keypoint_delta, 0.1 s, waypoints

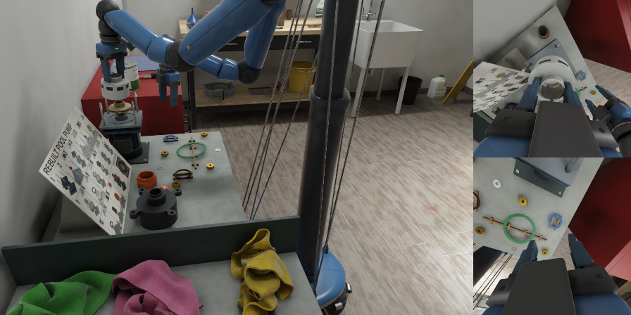R -273 531 1369, -8 100 -1, -69 -5 72, 63. L -438 398 1257, -10 99 7, 57 0 82, 49. Base. Camera 724, 1 50 86, 100 -1 0

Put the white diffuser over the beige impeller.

R502500500498500498498500498 L494510504507501486516501499 B500500500
